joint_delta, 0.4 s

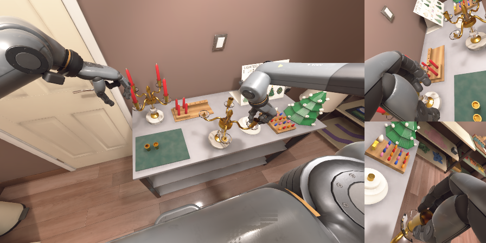R joints 91 107 -105 116 -108 95 -50, 390 -459 247, -1 1 -100, -26 -97 0, 22, tips 16 26 124, 25 64 125, 6 64 125, -14 43 57. L joints 64 75 -40 125 100 -67 4, 509 102 410, 2 -1 -100, -48 88 -1, 39, tips 17 -19 124, 26 -75 125, 6 -75 125, -13 -40 67. Torso joints 714. Base. Head -16 50. Camera 124 -21 684, 62 -18 -77, -27 -96 0

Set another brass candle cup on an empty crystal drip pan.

R500501500502500500501512t500493500i501510500m500509500r500499502 L500500500500500500500501t500500500i500500500m500500500r500500500 B500500500 E500500
